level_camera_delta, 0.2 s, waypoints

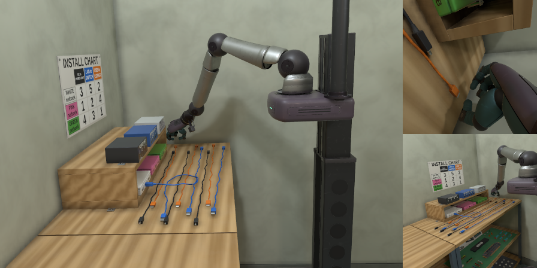R -151 457 1887, -1 82 58, -100 1 -2, 12, tips 18 28 106, 18 66 108, 7 43 74, -10 40 66, -21 39 59. Base. Camera 496, -1 22 97, 100 5 0

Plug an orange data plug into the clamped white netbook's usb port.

R497514499500499500500t500500500i500500500m500500500r500500500l500500500
